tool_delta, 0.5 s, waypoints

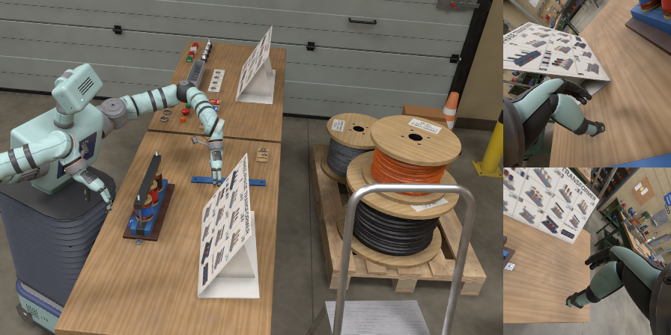R -396 1002 1198, 0 100 0, 87 0 -49, 66, tips 12 0 105, 18 79 106, 3 79 105. L -68 1186 1590, 1 100 0, -24 0 97, 48, tips 13 -9 105, 20 -69 106, 5 -69 105. Base. Camera 2085, 3 58 82, 100 -6 0

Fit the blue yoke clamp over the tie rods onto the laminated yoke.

R500500500500500500499t500501500i500499500m500500500 L451508526501500529501t500500500i500500500m500500500 B500500500
